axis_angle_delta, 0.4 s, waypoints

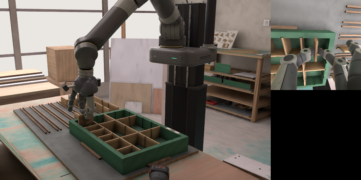R 652 -12 108, -3 -11 -99, -21 -97 12, 2, tips 0 -14 175, 30 95 176, 0 11 177, -30 95 176. Base. Camera 1335 906 502, -71 -66 -25, -68 73 0

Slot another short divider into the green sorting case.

position: 0.0 0.0 -0.7; rotation: 0.10 -1.00 -0.01 0.7; gripper: 0.0; thumb: 0.0 2.5 -1.3; index: 0.0 0.0 0.0; middle: 0.0 -3.9 -2.4; ring: 0.0 0.0 0.0
base: 0.0 0.0 0.0
